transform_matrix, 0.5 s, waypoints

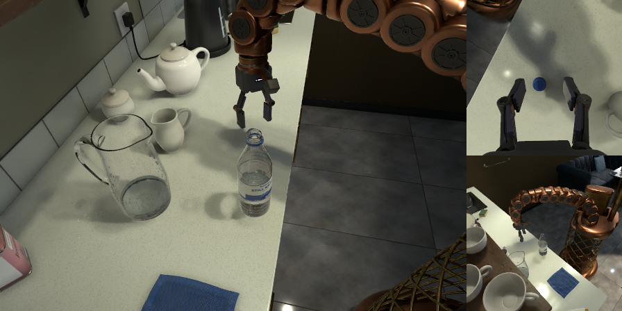R 521 -448 80, 2 18 -98, 96 27 7, 59. Camera 629 157 584, -6 -69 -72, -99 13 -5
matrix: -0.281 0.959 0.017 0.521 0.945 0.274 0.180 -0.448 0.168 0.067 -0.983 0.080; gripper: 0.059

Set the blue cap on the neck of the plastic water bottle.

matrix: -0.573 0.819 -0.003 0.520 0.819 0.573 0.004 -0.475 0.005 0.000 -1.000 0.051; gripper: 0.057
